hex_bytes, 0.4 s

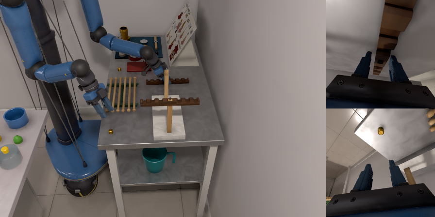R -242 834 905, 40 89 -21, 46 0 89, 42. L 39 968 1331, 53 85 4, -8 0 100, 44. Base. Camera 989, 1 67 74, 100 -1 0

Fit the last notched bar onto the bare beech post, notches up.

8008008008008008008E87F98017F5800800800FFF800800800
